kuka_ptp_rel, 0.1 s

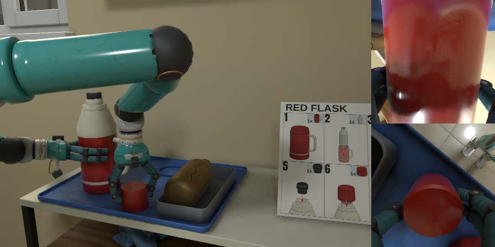R joints 80 84 -91 119 84 -62 -76, 375 -321 37, 0 2 -100, -64 77 1, 65, tips 0 -43 145, 12 40 146, -12 39 146. L joints 60 24 -78 108 -29 -52 -6, 452 -162 126, 72 -68 -14, 69 73 1, 104, tips 0 61 146, 12 -61 147, -12 -60 147. Torso joints 474. Base. Camera -357 -781 431, 90 38 -23, 38 -92 -3

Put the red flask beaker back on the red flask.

R: PTP_REL {A1 1.00, A2 0.97, A3 0.80, A4 0.70, A5 1.37, A6 -1.29, A7 -0.42}
R: GRIP(49.7)
L: GRIP(88.8)
